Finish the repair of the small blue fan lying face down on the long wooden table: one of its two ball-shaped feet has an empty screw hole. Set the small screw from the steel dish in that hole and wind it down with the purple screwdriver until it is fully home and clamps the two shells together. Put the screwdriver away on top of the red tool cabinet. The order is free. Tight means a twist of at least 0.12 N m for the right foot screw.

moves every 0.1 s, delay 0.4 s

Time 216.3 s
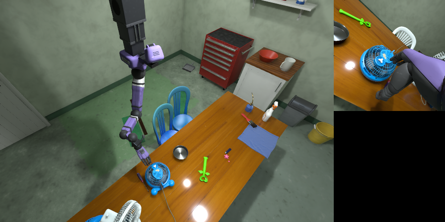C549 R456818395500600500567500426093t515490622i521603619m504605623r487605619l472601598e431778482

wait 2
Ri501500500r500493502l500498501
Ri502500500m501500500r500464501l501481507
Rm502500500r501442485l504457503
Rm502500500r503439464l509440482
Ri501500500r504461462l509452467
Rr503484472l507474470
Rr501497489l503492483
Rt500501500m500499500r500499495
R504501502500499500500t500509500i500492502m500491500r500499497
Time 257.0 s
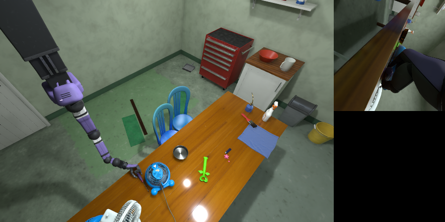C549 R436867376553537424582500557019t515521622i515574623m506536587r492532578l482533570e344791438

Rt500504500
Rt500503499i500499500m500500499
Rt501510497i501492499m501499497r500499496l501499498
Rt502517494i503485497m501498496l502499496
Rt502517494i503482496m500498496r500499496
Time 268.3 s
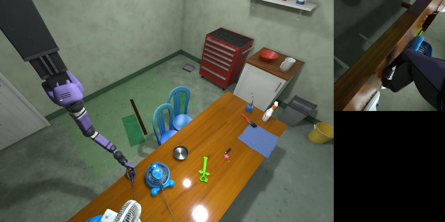C549 R421867372513536408593528524011t515525621i515567623m506536587r491531579l482532570e331790445

Rt503525490i504475492m500498496l501499496
Rt503526489i505473490m500498496r500499496
Rt503530488i505470489m500498496r500499496l502499496
Rt503530487m500498496r500499496l502500496
Rm500499496r500499496l501500496
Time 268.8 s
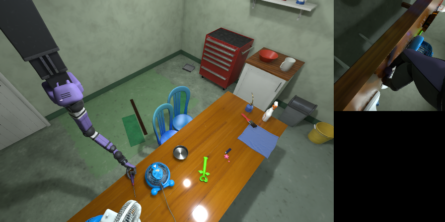C549 R421867372513536408593528524005t515529621i516563622m507536585r491531577l482532569e331790445

Rm500499496r500499496l501499496
Rt504530487m500499496r500499496l500499496
Rm500499496r500499496l500500497
Ri504472489m500499496r500499496
Rm500499496r500500496l500501498
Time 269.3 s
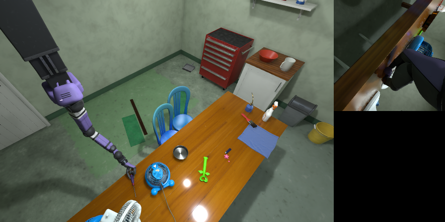C549 R421867372513536408593528524003t515529622i517562622m507533579r492530572l484531562e331790445

hold
R500499500t505534483i505467486m500500497r500500497
R501494500t506539479i506463482r500500497
R502486499i507462481m500501498r500500497
R504475498502500499500t506539479i507461481
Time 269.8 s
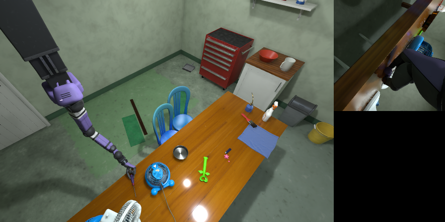C549 R421867372513536408593528524002t515529622i517562622m507532573r492528567l483531557e331790445

R507466496505502498500
R513459493511505496500
R518456491516507494500
R521454489519508492500
R521455489520509493500
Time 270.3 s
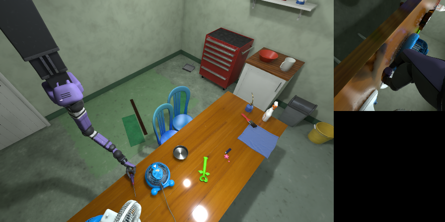C549 R423859372513538408593526525002t515530622i516562622m507532570r492528565l483531556e328789446

R521458488520509494500
R522462487520509494500
R521468485520509495500
R520472484520509496500
R520477483520508498500
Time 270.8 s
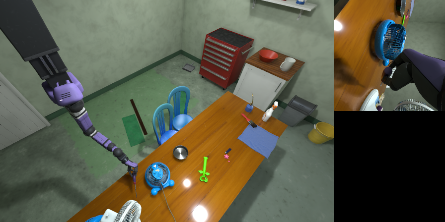C549 R432837367508563423598508517002t515530622i516562622m507532570r492528565l483531556e331790446

R520481482521508499500
R520483480521509499500
R519484480521509499500
R519485481521509499500
R520485480522509498500
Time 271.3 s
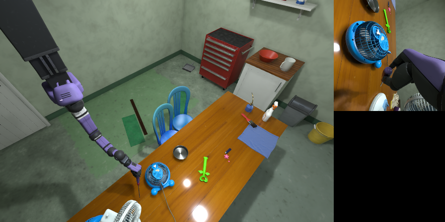C549 R443823360504586450600497502002t515530622i516562622m507532570r492528565l483531556e347791435

R520485481522509498500
R520485481522509499500
R520485482522509499500
R520485481522509499500
R519485481522509498500
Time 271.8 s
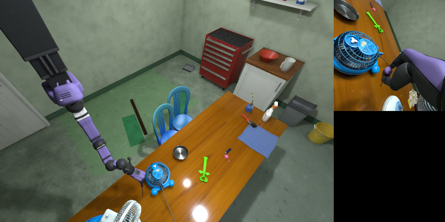C549 R452815350501599485599496483002t516530622i516562622m507532570r492528565l483531556e365784410

R520485482521509498500
R520490486518507499500
R521496489514506499500
R519503496508504499500
R515507501
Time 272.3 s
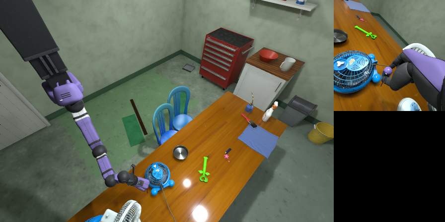C549 R463807342505597524594503467002t515530622i516562622m507532570r492528565l483531556e378766385

R510508504
R506505502500500500500
R503503501
hold
hold
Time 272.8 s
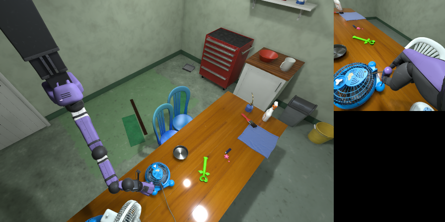C549 R472807339509591540592508461002t515530622i516562622m507532570r492528565l483531556e385752375

hold
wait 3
R499503500499499499500
R499507500498499498500
R499508501499499498500t506539478
R500507500
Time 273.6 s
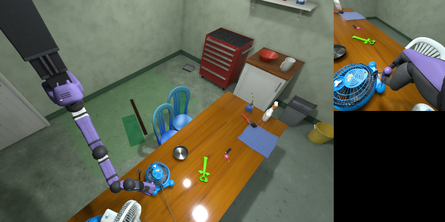C549 R473808339509591540592508461002t515530622i516562622m507532570r492528565l483531556e386751376

R500504499
R500503500
hold
hold
hold
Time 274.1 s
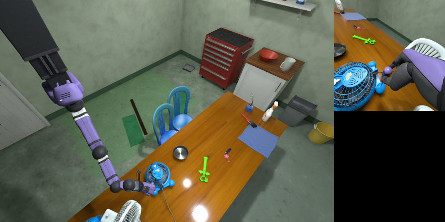C549 R473811339510592538593505463002t516530622i516562622m507532570r492528565l483531556e385753377

hold
hold
R501501499
hold
R501501499
R500500499
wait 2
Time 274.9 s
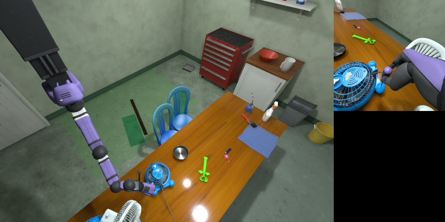C549 R473812339510592539593506463002t516530622i516562622m507532570r492528565l483531556e385753377

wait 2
R500501500
R500502500
R500503500
R500503499
R500504499
R500504498
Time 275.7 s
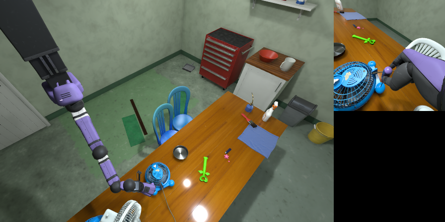C549 R473812339510592538593505463002t516530622i516562622m507532570r492528565l483531556e385753376

R499506498
R499507498
R499507498
R500507498
R500506498
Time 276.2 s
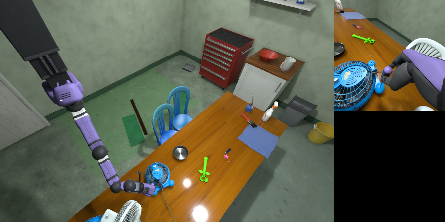C549 R473814339510592538593505463002t516530622i516562622m507532570r492528565l483531556e386752376

R499506500
R499506500
hold
hold
Rt503539478i508462481
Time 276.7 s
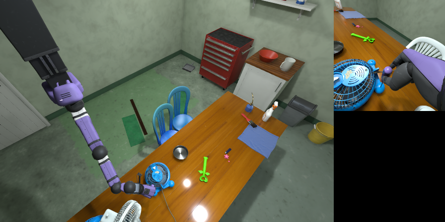C549 R473816337510592538593505463002t517530622i516562622m507532570r492528565l483531556e386751375

hold
hold
hold
R498505502500509500500
R497505502500517500500
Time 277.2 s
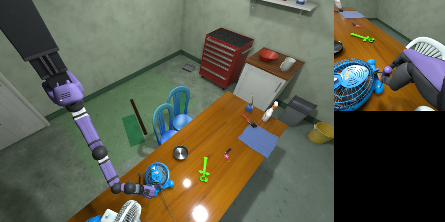C549 R473817337510592538593505463002t517531621i516562622m507532570r492528565l483531556e386750375

R495506505500521501500
R497505503500522501500
R497505504500522500500
R497505504500524500500
R497505504500527500500
R497505504500528500500
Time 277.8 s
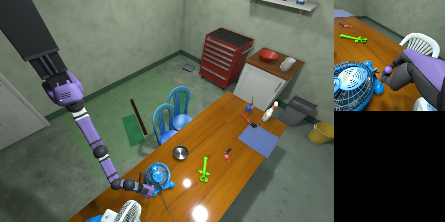C549 R473817336517592535584505446001t516531621i516563622m507532570r492528565l483531556e382762383

R496505504500528500500
R497504504500527500500t504538479i508461481
R497504504500526501500
R497505504500526501500
R498505504499526501500
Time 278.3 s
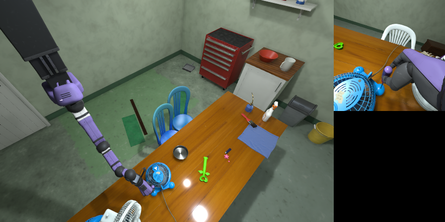C549 R473817336531592525552505415001t516531621i516563622m507532570r492528565l483531556e378775401

R498505504499529501500
R499506504500532501500
R499506505500533501500
R498505505500531502500
R498505505500527502500
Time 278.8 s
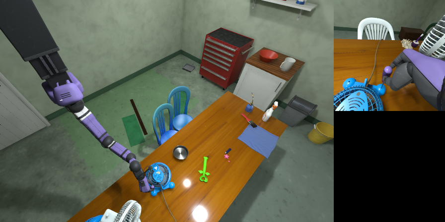C549 R472817337540591509508506401001t515531621i516563622m507532570r492528565l483531556e384777412

R499505504500525501500
R499505504500524501500
R499505504500521501500
R498505503501512501500
hold
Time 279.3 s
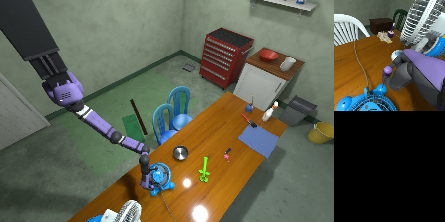C549 R472817337538591487456506410001t515531621i516563622m507532570r492528565l483531556e402765414

hold
R498505502500501501500
hold
hold
R494504503501495500500
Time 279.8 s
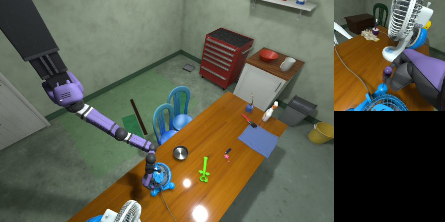C549 R472817338533591477434506425001t514531621i516563622m507532570r492528565l483531556e414752413

R491502505500491500500
R491500505500490501500
R498495504500492501500
R501492503500496500500
R502489503
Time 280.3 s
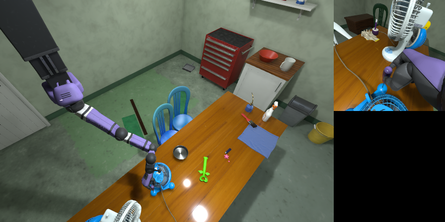C549 R471817338534592478435506424001t514531621i516563622m507532570r492528565l483531556e413754413

R502489502
R501489500500497500500
R501492498500485500500
R500495497500472500500
R499497496500467500500
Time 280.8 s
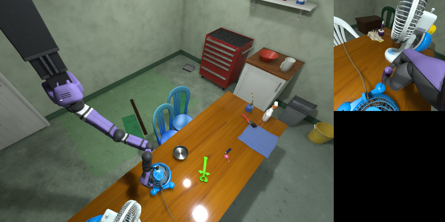C549 R470814341535592482444506417001t514531621i516563622m507532570r492528565l483531556e408761415

R501497497499469500500
R502498498499472499500
R501499498500474499500
R501499498500476499500t507538479
R501498498500478499500
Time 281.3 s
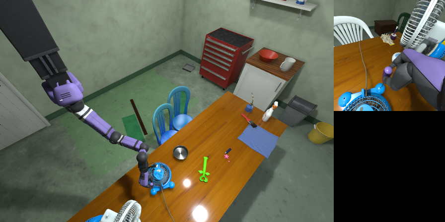C549 R470810340539592495473506404001t514531621i516563622m507532570r492528565l483531556e397770415

R501500500500480500500
R501500499501481500500
R502499499501481499500
R501500498501480499500
R502501500501478499500
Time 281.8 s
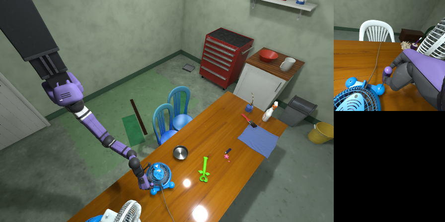C549 R471809339537592512519505402001t515531621i516563622m507532570r492528565l483531556e383778412

R502501499501477499500
R502500499501476499500
R503500499501476500500
R503501499501475500500
R503501499501474500500
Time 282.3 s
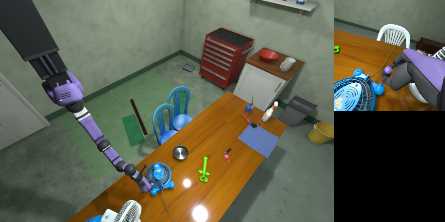C549 R472810339530592524552505415001t515531621i516563622m507532570r492528565l483531556e378776402

R503501499501474500500
R503500499501479500500
R501500500501489499500
R500501501
R499502501
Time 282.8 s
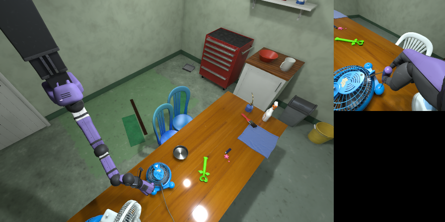C549 R473811339517592535583505445001t515531621i516563622m507532570r492528565l483531556e382763384

R501500499500500500500
hold
hold
hold
R496500499502500499500
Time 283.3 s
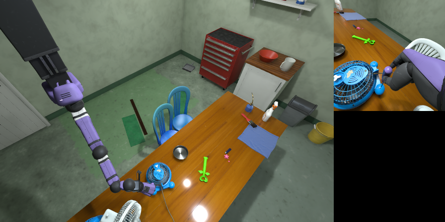C549 R473811339511592538592505462001t515531621i516563622m507532570r492528565l483531556e385753377

R493501498504500498500
R493502497504500498500
R496503498
R498502499501500499500
hold
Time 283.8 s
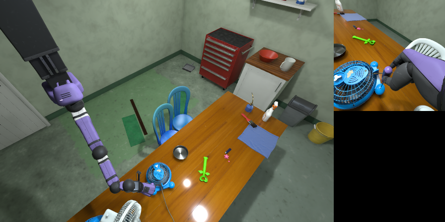C549 R472811339511591540593505462001t515531621i516563622m507532570r492528565l483531556e385753376

hold
hold
hold
R501500500
hold
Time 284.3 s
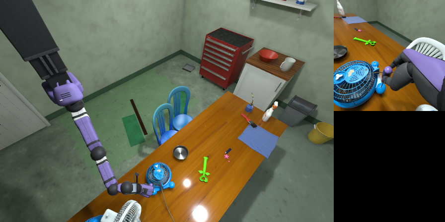C549 R471812338513590543593504463001t515531621i516563622m507532570r492528565l483531556e383751374

R501500500
R501501500
R500502500
R500503500
R499503500
R500503500
R499504499
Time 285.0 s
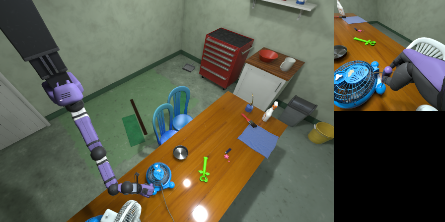C549 R471812338513590543593504463001t515531621i516563622m507532570r492528565l483531556e384751374

R499506498
R499507498
R499507498
R499506499
R499506499
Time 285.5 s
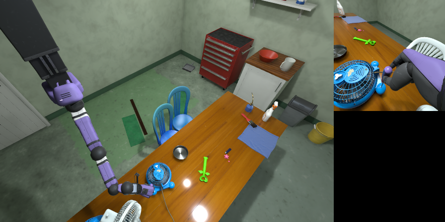C549 R471814338513590542593504463001t515531621i516563622m507532570r492528565l483531556e384751374

R499506500
R498506501
R497508503
R497509504
hold
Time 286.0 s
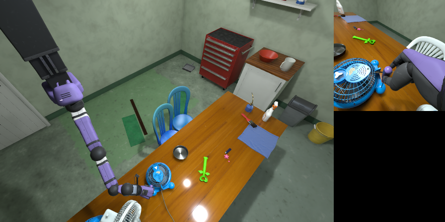C549 R471817337513590542593504463001t516531621i516563622m507532570r492528565l483531556e384749373

hold
hold
hold
hold
R497508503501508501500
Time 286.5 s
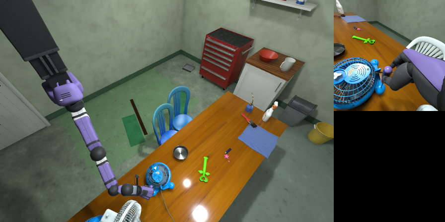C549 R471817336514590542593503463001t516531621i516563622m507532570r492528565l483531556e384750373

R496508503502516502500
R495508505502520502500
R496508503502521501500
R495508503502527502500
R495508502503536503500
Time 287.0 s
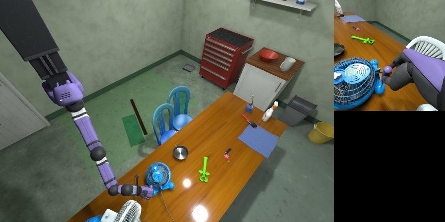C549 R471817336515590542591504459001t516531621i516563622m507532570r492528565l483531556e383752375

R495508505503537502500
R495507506502531502500
R496507505501527503500
R498507505500524503500
R498507506500515502500
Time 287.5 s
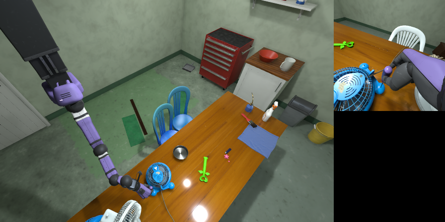C549 R470817335531589534563508423001t516531621i516563622m507532570r492528565l483531556e376771393

hold
hold
hold
R499507504501510502500
R498507504501519502500
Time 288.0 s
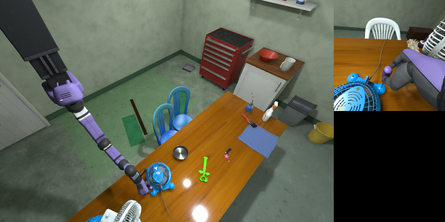C549 R469817336542589519524510403001t516531621i516563622m507532570r492528565l483531556e377779408

R499508507501523502500
R498508505501525503500
R498508505502529504500
R499508506502531504500
R499508506501531504500
